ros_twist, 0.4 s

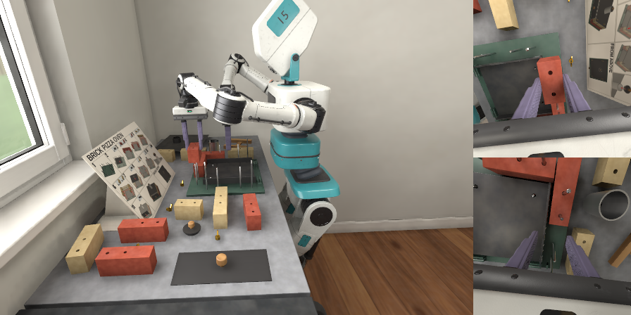R 340 -81 109, 0 0 -100, -1 -100 0, 59. L 479 114 177, 0 0 -100, 100 -1 0, 44. Base. Camera 321 1106 521, -1 -93 -37, -100 3 -3

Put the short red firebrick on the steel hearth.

right_twist: {linear: {x: 0.000, y: 0.000, z: 0.000}, angular: {x: 0.00, y: 0.00, z: 0.00}}
right_gripper: {position: 0.059}
left_twist: {linear: {x: 0.000, y: -0.001, z: -0.018}, angular: {x: 0.00, y: 0.00, z: 0.00}}
left_gripper: {position: 0.034}
cmd_vel: {linear: {x: 0.000, y: 0.000}, angular: {z: 0.000}}
